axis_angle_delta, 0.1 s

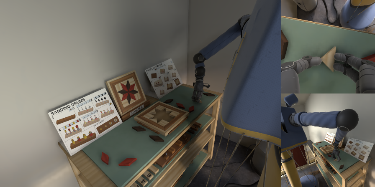R 397 -523 28, 0 0 -100, 14 99 0, 32, tips 0 -29 158, 15 25 160, -15 25 160. Camera 132 752 773, 49 -74 -46, -86 -51 -10

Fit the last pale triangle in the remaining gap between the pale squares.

position: 0.0 0.0 0.3; rotation: -0.97 0.08 -0.21 0.1; gripper: 1.7; thumb: 0.0 0.3 -0.2; index: 0.0 -0.2 -0.1; middle: 0.0 -0.2 -0.1
